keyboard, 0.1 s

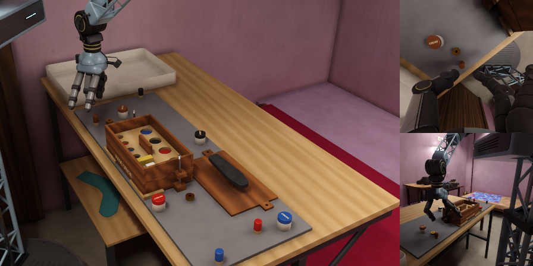R -367 752 1530, -3 100 -2, -25 -3 -97, 31, tips 0 -28 175, 30 125 157, 0 26 178, -30 124 157. Camera 891, 1 51 86, 100 -2 0

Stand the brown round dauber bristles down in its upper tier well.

> a2 f9 w3 q1
